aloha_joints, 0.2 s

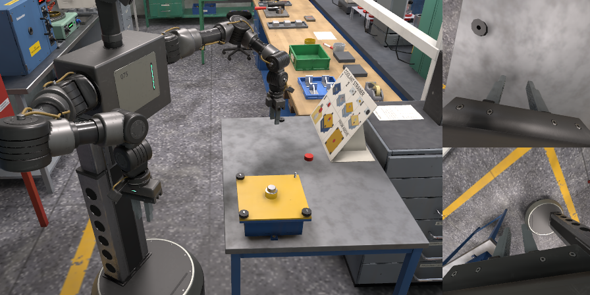R joints 114 54 -116 137 -76 5 71, 379 -336 1072, 0 0 -100, -99 -16 0, 23. L joints 94 73 -122 89 -63 2 -30, 411 594 929, 0 -1 -100, 70 -72 0, 44. Torso joints 841. Base. Camera 969 -945 1814, -41 74 -54, 88 47 -3
[1.647, 1.283, -2.121, 1.553, -1.096, 0.041, -0.526, 0.40, 1.982, 0.951, -2.018, 2.389, -1.324, 0.082, 1.239, 0.21, 0.841, 0.000, 0.000, 0.000]

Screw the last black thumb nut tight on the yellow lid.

[1.585, 1.309, -2.083, 1.326, -1.082, 0.123, -0.298, 0.43, 1.982, 0.949, -2.018, 2.389, -1.324, 0.083, 1.240, 0.21, 0.841, 0.000, 0.000, 0.000]
